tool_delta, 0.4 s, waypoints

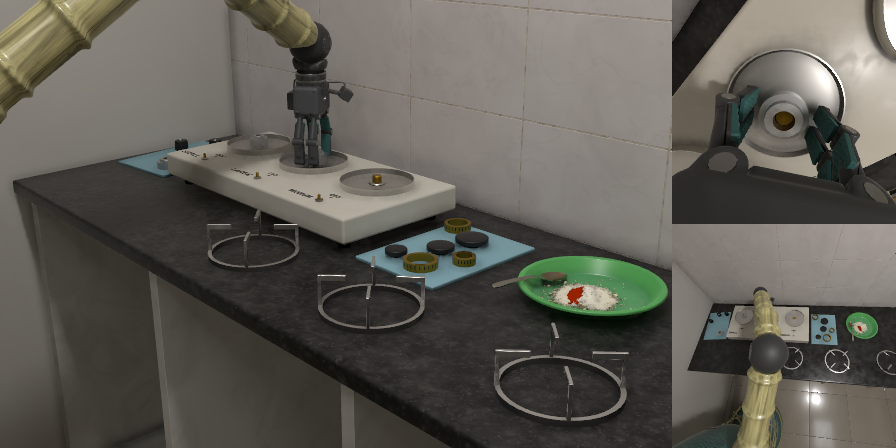R -59 502 1849, 0 100 0, -30 0 -95, 72. Base. Camera 597, -1 34 94, 100 2 0

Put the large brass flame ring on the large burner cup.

R522524457500500509500 B500500500
